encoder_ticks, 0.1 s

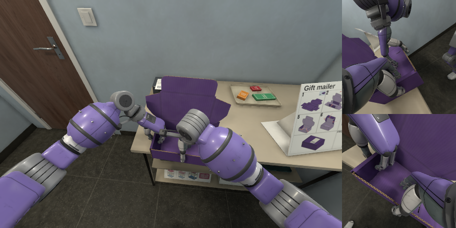R joints 54 17 -51 108 24 -105 59, 411 -18 859, -36 2 -93, 93 -5 -36, 68, tips 15 20 125, 21 105 125, 2 102 128, -12 107 122. L joints 57 31 -38 91 76 -82 -57, 465 99 869, 0 0 -100, 1 100 0, 15, tips 15 -32 125, 22 -61 125, 4 -63 127, -10 -38 59. Torso joints 468. Base. Camera 148 7 1358, 70 6 -72, 9 -100 0
2661,2239,1463,3277,2316,854,2714,68,15,20,125,21,105,125,2,102,128,-12,107,122,2694,2404,1621,3078,2913,1117,1399,15,15,-32,125,22,-61,125,4,-63,127,-10,-38,59,468,0,0,2048

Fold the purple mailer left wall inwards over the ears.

2655,2237,1469,3255,2337,857,2705,66,9,23,123,22,106,125,2,103,129,-12,106,122,2697,2404,1622,3081,2913,1114,1403,0,15,-36,124,21,-54,125,4,-58,125,-10,-38,59,468,0,0,2048
